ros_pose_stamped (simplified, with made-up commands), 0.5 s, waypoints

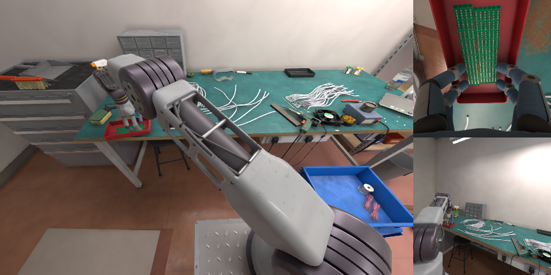R 865 529 775, 2 -4 -100, 98 21 1, 53, tips 18 -37 146, 18 33 146, -18 35 146, -18 -35 146. Base. Camera 321 186 1272, 66 -3 -75, -5 -100 0
pose: {position: {x: 0.8653, y: 0.5288, z: 0.7751}, orientation: {x: 0.630, y: 0.776, z: -0.008, w: 0.019}}
gripper: {position: 0.0533}
thumb: {thumb_x: 0.0184, thumb_y: -0.0366, thumb_z: 0.1461}
index: {index_x: 0.0184, index_y: 0.0327, index_z: 0.1462}
middle: {middle_x: -0.0184, middle_y: 0.0347, middle_z: 0.1465}
ring: {ring_x: -0.0184, ring_y: -0.0353, ring_z: 0.1464}
base: {forward: 0.0000, left: 0.0000, turn_left: 0.000}

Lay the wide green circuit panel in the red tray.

pose: {position: {x: 0.8649, y: 0.5263, z: 0.7797}, orientation: {x: 0.635, y: 0.772, z: -0.016, w: 0.016}}
gripper: {position: 0.0617}
thumb: {thumb_x: 0.0184, thumb_y: -0.0369, thumb_z: 0.1461}
index: {index_x: 0.0184, index_y: 0.0416, index_z: 0.1472}
middle: {middle_x: -0.0184, middle_y: 0.0389, middle_z: 0.1470}
ring: {ring_x: -0.0184, ring_y: -0.0380, ring_z: 0.1464}
base: {forward: 0.0000, left: -0.0001, turn_left: 0.000}
